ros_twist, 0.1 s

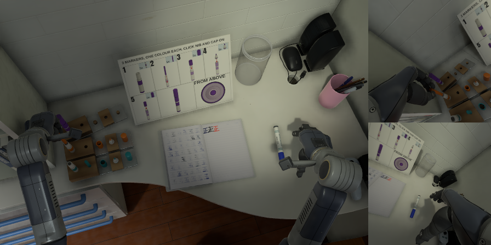R 458 -129 206, 0 0 -100, 100 0 0, 96, tips 15 -12 123, 21 106 124, 4 106 125, -13 107 122, -28 104 102. L 474 556 182, 2 -1 -100, -94 -35 -2, 2, tips 15 -38 125, 24 -56 126, 7 -54 126, -10 -41 63, -21 -39 57. Base. Camera 137 178 1132, 39 1 -92, 7 -100 1

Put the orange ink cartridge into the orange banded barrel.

right_twist: {linear: {x: 0.000, y: 0.000, z: 0.000}, angular: {x: 0.00, y: 0.00, z: 0.00}}
right_gripper: {position: 0.096}
right_thumb: {thumb_x: 0.000, thumb_y: 0.000, thumb_z: 0.000}
right_index: {index_x: 0.000, index_y: 0.000, index_z: 0.000}
right_middle: {middle_x: 0.000, middle_y: 0.000, middle_z: 0.000}
right_ring: {ring_x: 0.000, ring_y: 0.000, ring_z: 0.000}
right_little: {little_x: 0.000, little_y: 0.000, little_z: 0.000}
left_twist: {linear: {x: -0.004, y: 0.001, z: -0.026}, angular: {x: 0.00, y: 0.00, z: 0.00}}
left_gripper: {position: 0.000}
left_thumb: {thumb_x: 0.000, thumb_y: 0.000, thumb_z: 0.000}
left_index: {index_x: 0.000, index_y: 0.000, index_z: 0.000}
left_middle: {middle_x: 0.000, middle_y: 0.000, middle_z: 0.000}
left_ring: {ring_x: 0.000, ring_y: 0.000, ring_z: 0.000}
left_little: {little_x: 0.000, little_y: 0.000, little_z: 0.000}
cmd_vel: {linear: {x: 0.000, y: 0.000}, angular: {z: 0.00}}
